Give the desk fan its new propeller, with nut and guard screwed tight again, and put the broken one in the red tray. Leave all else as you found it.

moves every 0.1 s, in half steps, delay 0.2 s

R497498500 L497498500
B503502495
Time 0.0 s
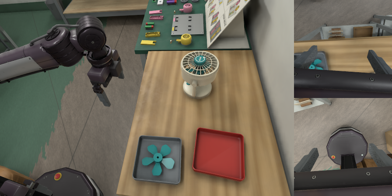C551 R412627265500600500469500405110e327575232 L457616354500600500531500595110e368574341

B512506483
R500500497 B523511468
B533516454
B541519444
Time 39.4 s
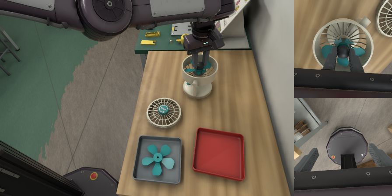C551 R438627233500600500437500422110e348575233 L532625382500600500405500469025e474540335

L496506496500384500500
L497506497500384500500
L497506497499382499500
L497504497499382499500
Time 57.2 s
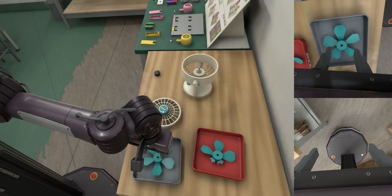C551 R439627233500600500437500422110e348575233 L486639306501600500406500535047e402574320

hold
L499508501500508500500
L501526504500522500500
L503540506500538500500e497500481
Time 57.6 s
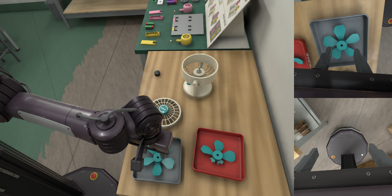C551 R439627234500600500437500422110e348575233 L486639307500600500407500536047e402574321

L503546506500554500500
L501544504500556500500
L500536503500546500500
L499524501499530499460
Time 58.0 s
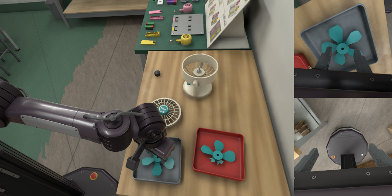C551 R439627233500600500437500422110e348575233 L487648308500600500424500565047e401574317

L497508500499512499460
L496500498500502500460
L499498501500500500460
L499498501500498500470
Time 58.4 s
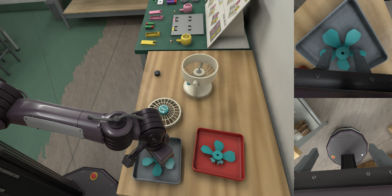C551 R439627234500600500437500422110e348575233 L488653308500600500437500578037e402574316

hold
hold
hold
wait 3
L499500501
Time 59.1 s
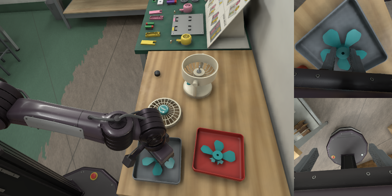C551 R439627233500600500437500422110e348575233 L488653308500600500436500577029e402574316

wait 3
L497480500500494500500
L499458501500484500500
L501446507500474500500
L508442517500468500500
L522438539500464500500
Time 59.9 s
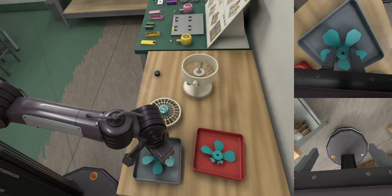C551 R439627233500600500437500422110e348575233 L488648308500600500432500573029e401574317

L536438562500464500500
L545440575500464500500
L549444583500464500500
L550450587500464500500
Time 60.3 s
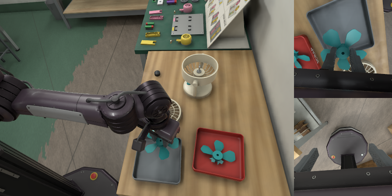C551 R438627233500600500437500422110e348575233 L493635317500600500415500553029e405575322

L550454587500464500500
L552456588503466500500
L551460591503466500500
L551464591501464499500
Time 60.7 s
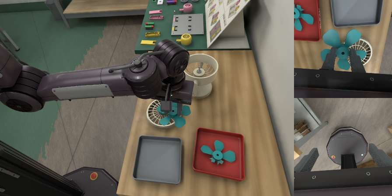C551 R439627234500600500437500422110e348575233 L505624336500600499404500527029e418575327

L554470591501464499500
L554476594501464499500
L553482593500464500500
L550492587501466499500
